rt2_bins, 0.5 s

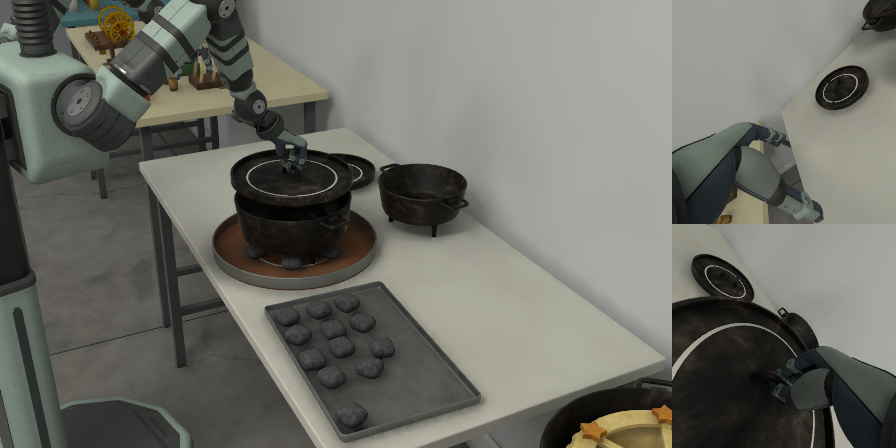R 525 -171 946, 0 0 -100, 99 -17 0, 0, tips 12 38 102, 20 43 105, 5 43 104, -8 36 47. L 571 323 1051, 1 0 -100, -100 0 -1, 81, tips 12 10 103, 20 -88 105, 5 -90 106, -9 -34 55. Base. Camera -461 -1524 1675, 57 68 -46, 77 -64 0

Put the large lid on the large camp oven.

0 128 129 97 129 128 130 255 128 128 128 128 128 128 128 128 128 128 128 128 128 128 128 128 128 128 0 128 128 128 128 128 128 128 128 128 128 128 128 128 128 128
